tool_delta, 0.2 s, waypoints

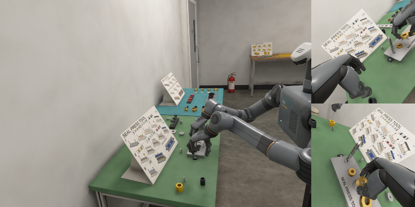R 210 656 1155, 0 100 1, -98 1 -21, 28, tips 16 26 123, 26 69 124, 6 71 124, -14 43 56. L 165 575 872, 0 100 0, 85 0 -53, 51, tips 17 -13 124, 27 -80 124, 6 -80 125, -13 -40 66. Base. Camera 721, -3 33 94, 100 10 0

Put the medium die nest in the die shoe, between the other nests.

R500500512500500500485t502518495i499492498m500491497r500500501 L497499509500500499501t500500500i500500500r500500500 B500500500
